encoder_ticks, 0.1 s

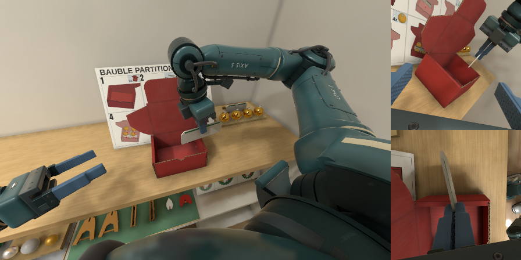R joints 111 53 -91 124 -77 109 168, 354 -239 953, 2 -25 -97, -99 11 -5, 2. L joints 14 27 -9 131 -90 61 -12, 381 47 964, 24 -97 -7, -90 -25 35, 110. Torso joints 270. Base. Camera 101 -47 1208, 65 -43 -63, -55 -84 0
3313,2649,1011,3460,1176,3292,3955,2,2210,2351,1940,3540,1025,2741,1911,110,270,0,0,2048

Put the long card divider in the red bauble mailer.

3381,2521,918,3382,1229,3223,3971,0,2212,2351,1940,3540,1025,2741,1912,110,269,0,0,2048
